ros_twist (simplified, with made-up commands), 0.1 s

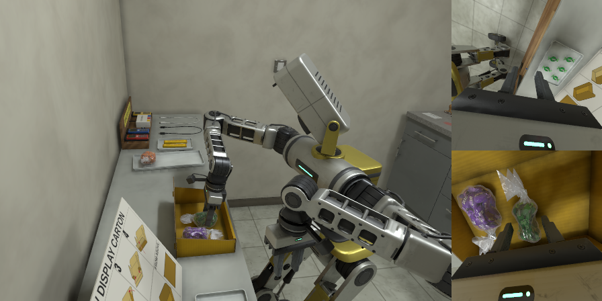R 388 -147 40, 18 -4 -98, -21 -98 0, 59. L 330 260 182, -1 0 -100, 100 -2 -1, 36. Base. Camera 680 689 733, -35 -83 -44, -93 36 5

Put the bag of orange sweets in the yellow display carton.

right_twist: {linear: {x: 0.000, y: 0.000, z: 0.158}, angular: {x: 0.00, y: 0.00, z: 0.00}}
right_gripper: {position: 0.059}
left_twist: {linear: {x: 0.000, y: 0.000, z: 0.000}, angular: {x: 0.00, y: 0.00, z: 0.00}}
left_gripper: {position: 0.036}
cmd_vel: {linear: {x: 0.000, y: 0.000}, angular: {z: 0.00}}
